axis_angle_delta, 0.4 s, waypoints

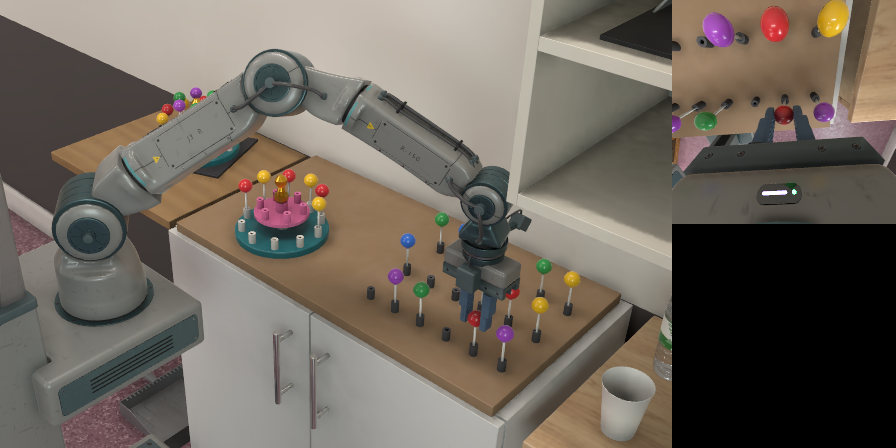R 408 -519 95, 0 0 -100, 2 -100 0, 26. Base. Camera -565 -1136 976, 61 58 -53, 69 -72 1

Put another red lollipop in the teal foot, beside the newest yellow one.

position: 0.0 0.1 2.7; gripper: 2.1
base: 0.0 0.0 0.0
